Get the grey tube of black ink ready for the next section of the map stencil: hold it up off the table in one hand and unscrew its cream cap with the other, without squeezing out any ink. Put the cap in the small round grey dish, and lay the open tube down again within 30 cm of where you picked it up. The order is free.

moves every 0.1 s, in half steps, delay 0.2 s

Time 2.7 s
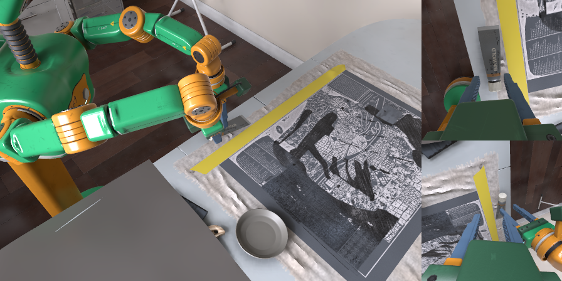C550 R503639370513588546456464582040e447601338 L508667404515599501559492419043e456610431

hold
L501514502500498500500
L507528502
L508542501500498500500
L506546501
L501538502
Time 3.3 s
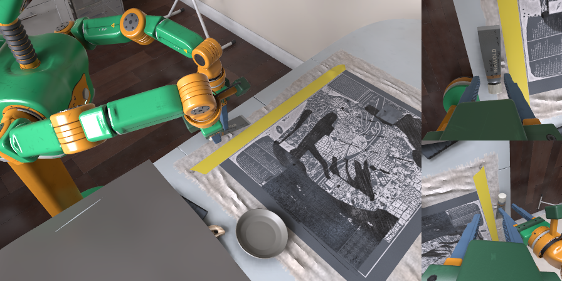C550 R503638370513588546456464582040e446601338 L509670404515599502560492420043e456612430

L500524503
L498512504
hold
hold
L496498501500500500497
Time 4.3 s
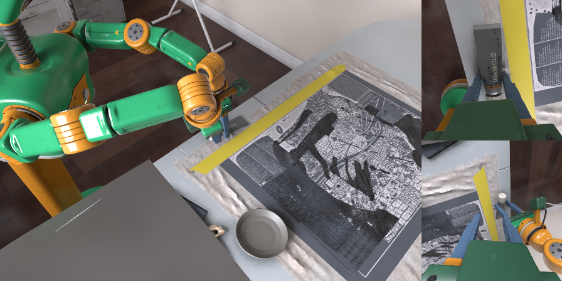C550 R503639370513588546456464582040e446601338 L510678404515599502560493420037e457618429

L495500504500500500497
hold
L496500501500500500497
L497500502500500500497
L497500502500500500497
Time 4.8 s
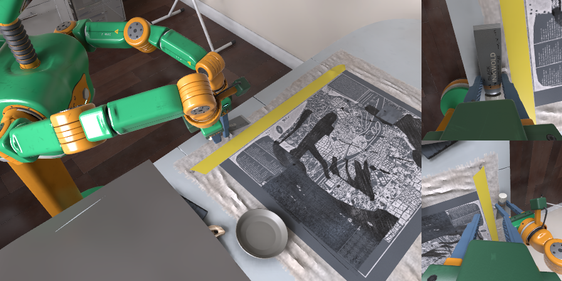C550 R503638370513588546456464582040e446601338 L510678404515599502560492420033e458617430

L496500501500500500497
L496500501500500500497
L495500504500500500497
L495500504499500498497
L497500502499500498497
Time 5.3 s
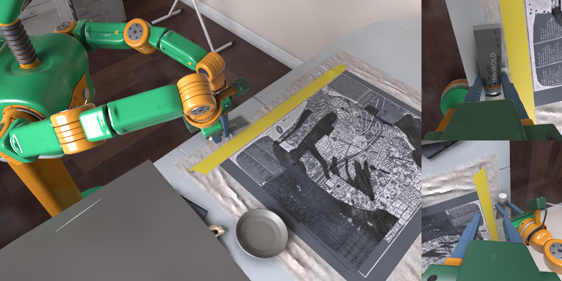C550 R503639370513588546456464582040e446601338 L510678404515599502560493420033e457618429

L497500502500500500497
L496500501500500500497
R497500502501504502500 L496498501499500498497
R500502507508522511500 L498486501494494495500
R504506512517544523500 L500474500486488488500e500470547
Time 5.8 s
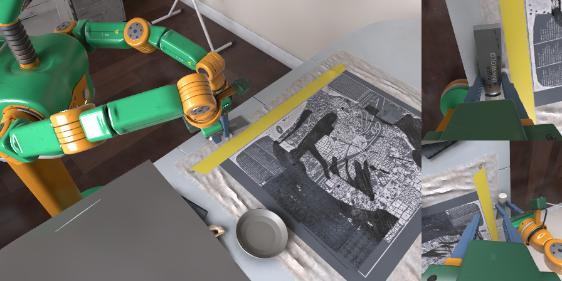C550 R503639370513588546456464582040e446601338 L510678404515599502560492420033e458617430

R506508515522564533500 L503468498479480478500
R509508518525576541500e507518485 L505468496471476471500
R510506520530582547500 L504470495467472469497
R510506517531582549500 L502472493469472471497
R510506517532580553500 L505472494469470471497e482478543
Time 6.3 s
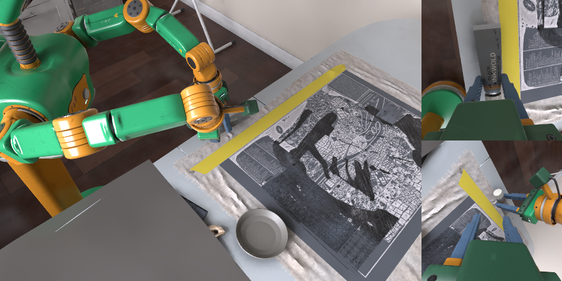C550 R505640373514583553503446584040e447603336 L512672403530595491567472431033e456607443

R509506516532576556500 L505472494469470471497e486492542
R509506518533574558500 L505472494467472472497e489496536
R507506517534572559500 L505472494467472472497e491494522
R506504515534568562500 L505474494469472471497
R505504514535566564500 L505474494469470471497
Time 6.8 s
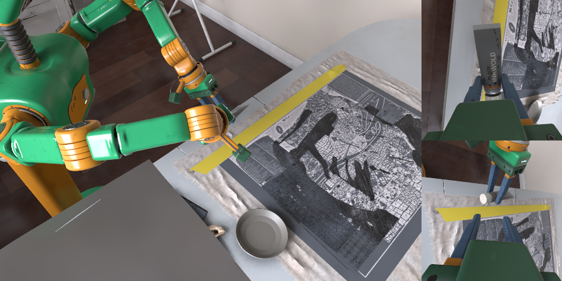C550 R509642378518573566577448537040e447606333 L514665402558578477569438463033e451601454

R505504516534566567500e505522486 L508474494467470469497
R505504516535564568500 L509472496466470468497
R503504515537560570500 L508472494466472468497
R503504515536556573500 L508472494467472469497
R501502514537554574500 L506472495467470469497
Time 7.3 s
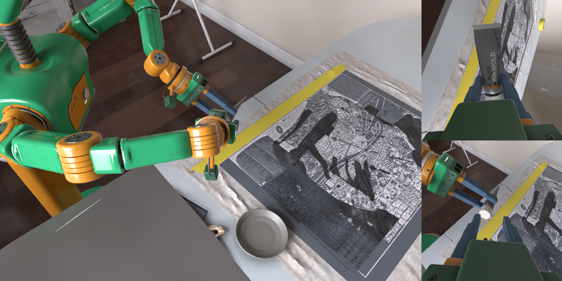C550 R511643382522561576596501472040e448610329 L516658400582552477554416501033e453605457

R501502514536550573500 L504474495470472470497
R500500510530540560500 L502480496475476473497
R499500508522528546500 L500484497481484481497
R496500505512514526500 L500492500490492490497
L498498501496496495500
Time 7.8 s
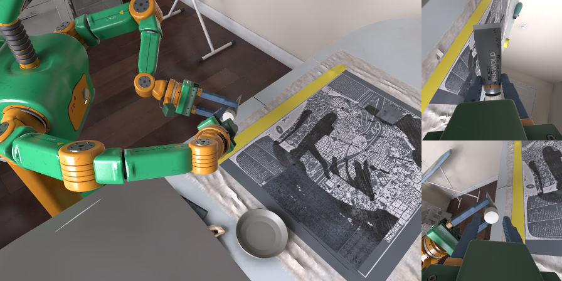C550 R513643385524548584554566447040e448612328 L518652399597523489526410536033e458614450

L500498503499498498497
L500498503500500500497
L497500502500500500497
R497500502 L497500502500500500497
L498498501500500500497
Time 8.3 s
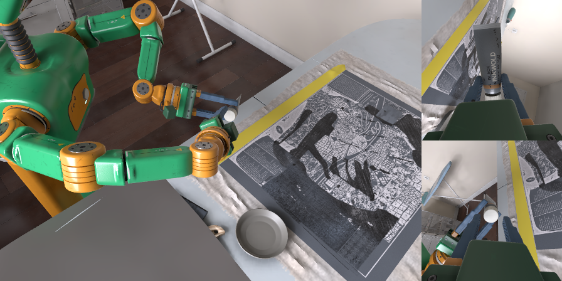C550 R513643385524546586542574448040e448613328 L518651398598519492520411541033e459616448

R498502511500502497500 L498498501
R499504518
R499506523
R501510524
R503510520
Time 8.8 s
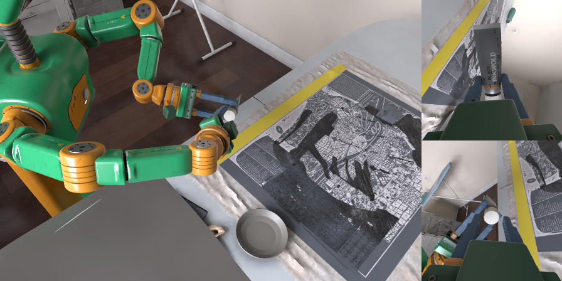C550 R513644387525545585543574448040e448613328 L518651398598519492520411541033e459616448

R501506514
R498502507
hold
hold
R497500502500502500485
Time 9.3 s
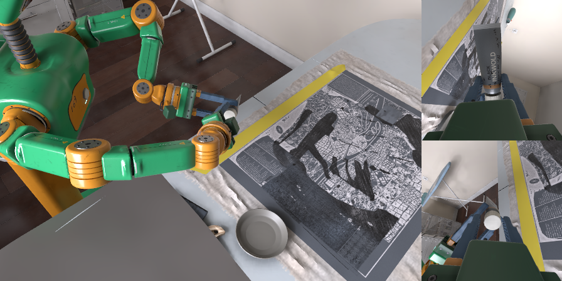C550 R514646391525546585543574448040e449614330 L518651399598519492520411541033e459616448

hold
hold
hold
R497498500498494491500 L498500501500502500497
R497498500494486475494 L498500501502504503497
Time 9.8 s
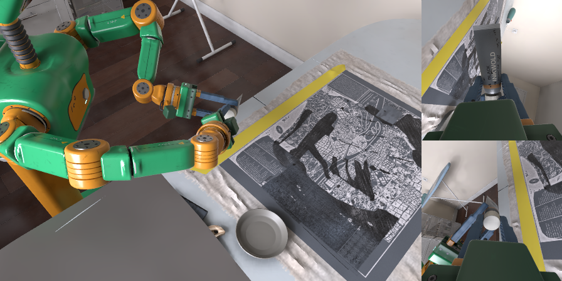C550 R514646391526546585542574448029e449614329 L518651399598519492520411541033e459616448

R497498502488476454500 L498500501504504509500
R496498501483466433500 L497502502505506514500
R496498501480460425500 L497502500503508515500
R497498500481462430500 L498502501502508513500e492482513
R497496500488472450500 L498500501502504509500
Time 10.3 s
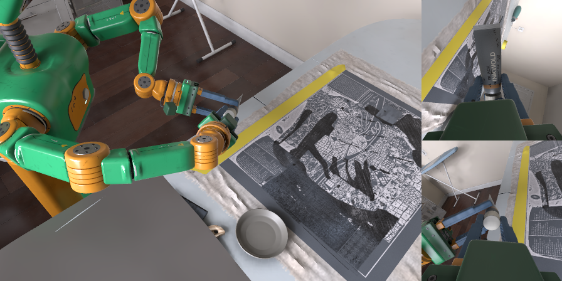C550 R514646391526545585576546453029e449615329 L518651399596526488528412537033e458614450

R496496501494486475500 L498500501501502504500
R496498501
hold
hold
L498500501500500500497
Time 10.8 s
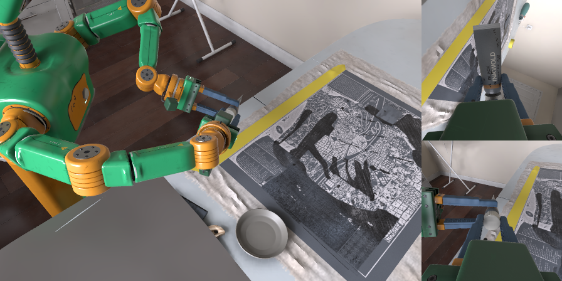C550 R514646391526546585592517464029e449616328 L518651398594531486534413536033e457611452

L498500501500500500497
R496496501 L498500501500500500497
L498500501500500500497
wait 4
R497496500496488478509 L498502501502502503509
R497496500490474453500 L498502501504504509500
R497498500481462430500 L498502501503508515500
R496500501477456415500 L497500502505508516500
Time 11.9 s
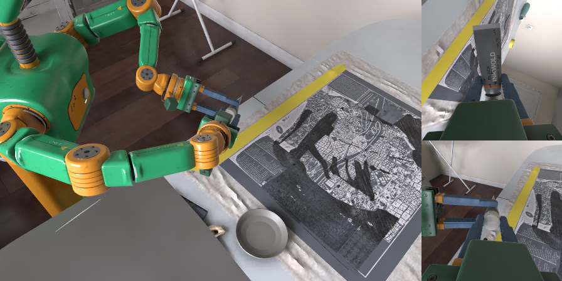C550 R514646391526546585593511466029e449616328 L518651398594532486535413535033e457610452

R494500499474452407500 L497500502505508516500
R496500498474450407500 L497500502505510516500
R497498500475450409500 L498500501505510516500
R497498500474452407500 L498500501506508518500
R497498500474452407500e500506500 L497500502506508518500
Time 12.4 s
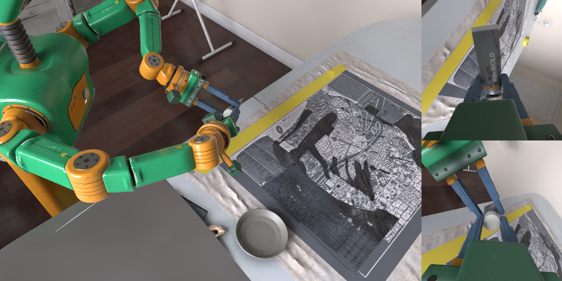C550 R514646391525545586579440508029e449620327 L518652398586546480550418528033e454607456

R496498498476450406500 L496500501505510516500
R497498500476450406500 L497500502505510516500
R497500500476452406500 L497500502506508518500
R497498500474450407500 L498500501506508518500
R496498498477454415500 L497500500503508515500
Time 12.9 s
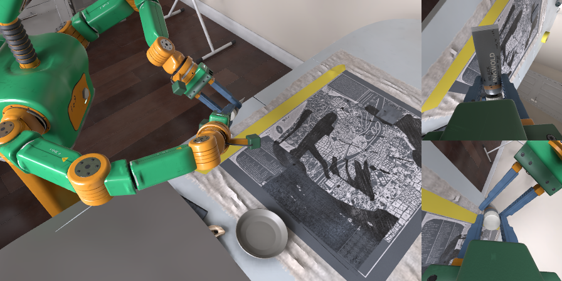C550 R514645391525545585499412547029e449622326 L518652398575561476565427518033e452604458

R496500501484470445500 L498498501502506509500
hold
hold
hold
R496500501490480463500 L497500502502502506500
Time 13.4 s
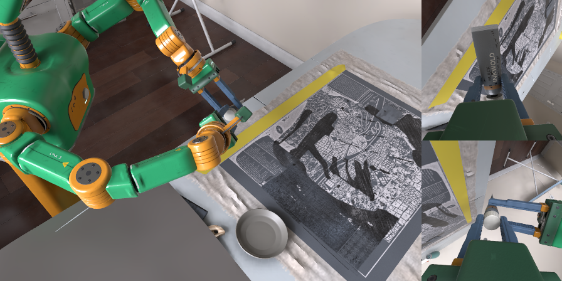C550 R514645391526546585438440551029e450625326 L517652398566570473574434512033e452603457

R496498501480460425500 L497500502503506515500
R496498498474450407500 L497500500506508518500
R496500498474450407500 L497500500505508516500
R496500501475450409500 L496500501505508516500
R496500501474450407500e502504503 L497500502505510516500e505506486
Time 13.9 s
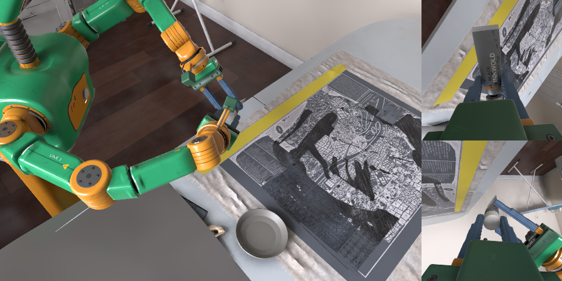C550 R514645391526545585410479538029e450626326 L517652398559576473580441507033e453604456

R496498498474450407500 L497500502505510516500
R496498498474450407500 L497500502505508516500
R495498496474452407500 L497502502506508518500
R495498496475452409500 L497502502505508516500
R495496496477454415500 L497502502505506514500
